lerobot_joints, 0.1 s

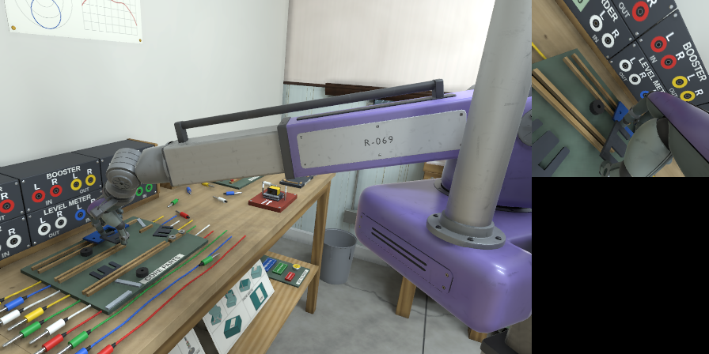R joints -59 77 196 -30 -47 27, 498 613 50, 17 -19 -97, 74 67 0, 29, tips 15 12 122, 15 79 123, 7 33 77, -8 29 70, -17 30 60. Torso joints 701. Base. Camera -312 568 466, 87 -37 -32, -38 -92 5
{"j1.pos": -58.8, "j2.pos": 77.0, "j3.pos": 196.3, "j4.pos": -30.0, "j5.pos": -47.4, "j6.pos": 26.6, "grip.pos": 31, "thumb_x.pos": 15.1, "thumb_y.pos": 11.9, "thumb_z.pos": 122.3, "index_x.pos": 15.4, "index_y.pos": 78.9, "index_z.pos": 122.8, "middle_x.pos": 6.5, "middle_y.pos": 32.8, "middle_z.pos": 76.6, "ring_x.pos": -8.1, "ring_y.pos": 29.1, "ring_z.pos": 69.5, "little_x.pos": -16.5, "little_y.pos": 30.3, "little_z.pos": 60.4, "t1.pos": 701.2, "forward.pos": 0.0, "left.pos": 0.0, "turn_left.pos": 0.0}

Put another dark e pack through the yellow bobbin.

{"j1.pos": -58.8, "j2.pos": 77.2, "j3.pos": 195.5, "j4.pos": -30.0, "j5.pos": -47.5, "j6.pos": 26.5, "grip.pos": 15, "thumb_x.pos": 15.2, "thumb_y.pos": 20.2, "thumb_z.pos": 121.1, "index_x.pos": 16.2, "index_y.pos": 67.4, "index_z.pos": 122.0, "middle_x.pos": 6.5, "middle_y.pos": 31.4, "middle_z.pos": 71.4, "ring_x.pos": -8.0, "ring_y.pos": 28.8, "ring_z.pos": 64.5, "little_x.pos": -16.5, "little_y.pos": 31.1, "little_z.pos": 57.5, "t1.pos": 701.2, "forward.pos": 0.0, "left.pos": 0.1, "turn_left.pos": 0.0}
